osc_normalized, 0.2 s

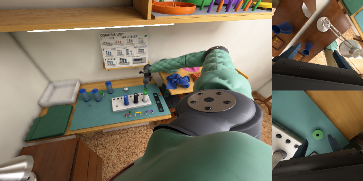R 628 -683 75, 0 -1 -100, 42 -91 1, 67. L 470 494 514, 0 0 -100, 0 -100 0, 110. Base. Head -43 46. Camera 118 -55 835, 50 -47 -73, -68 -73 0

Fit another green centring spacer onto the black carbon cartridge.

[-0.001, -0.005, -0.056, 0.000, 0.000, 0.000, -0.22, 0.003, 0.000, -0.001, 0.000, 0.000, 0.000, -1.00, 0.000, 0.000, 0.000, 0.000, 0.000]
